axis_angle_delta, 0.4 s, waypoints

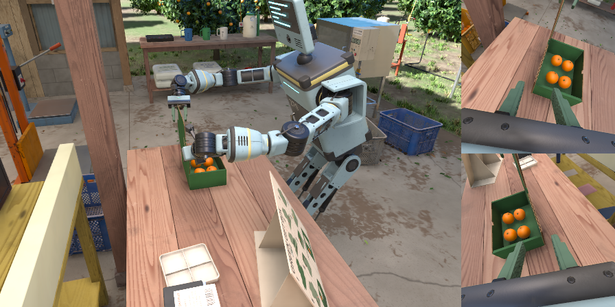R 672 -148 203, 11 78 -62, 99 -14 0, 45. L 671 259 211, 12 -77 -62, -99 -16 1, 47. Base. Camera 811 1361 835, -22 -85 -48, -97 25 0

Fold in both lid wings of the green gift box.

right position: 0.4 2.6 -2.1; rotation: 0.00 0.00 1.00 2.0; gripper: 3.3
left position: 0.4 -3.5 -2.8; rotation: -0.01 -0.23 -0.97 3.1; gripper: 4.0
base: 0.0 0.0 0.0
